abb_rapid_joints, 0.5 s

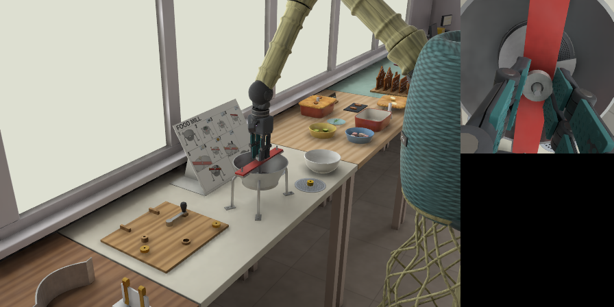R joints 140 30 6 121 -60 -31 -10, 612 -331 199, 0 0 -100, 76 -64 0, 27. Torso joints 812. Base. Camera 590 1313 916, 7 -91 -40, -100 -7 -2
MoveAbsJ [139.8,29.9,6.0,120.9,-59.9,-30.8,-9.6], vmax, fine, tool0;
g_MoveTo 26.6;
Set_torso [811.7];
Set_base [0.0,0.0,0.0];

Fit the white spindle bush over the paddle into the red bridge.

MoveAbsJ [138.0,33.7,9.0,120.6,-65.8,-33.9,-26.7], vmax, fine, tool0;
g_MoveTo 14.9;
Set_base [0.2,0.0,0.0];
